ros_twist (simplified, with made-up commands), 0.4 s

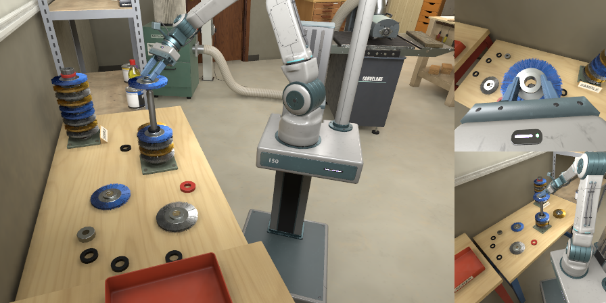R 121 -542 373, 66 -39 -64, -51 -86 0, 44. Base. Camera 1102 28 730, -82 -23 -52, -28 96 1

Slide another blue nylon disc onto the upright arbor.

twist: {linear: {x: -0.003, y: 0.002, z: -0.047}, angular: {x: 0.00, y: 0.00, z: 0.00}}
gripper: {position: 0.034}
cmd_vel: {linear: {x: 0.000, y: 0.000}, angular: {z: 0.000}}
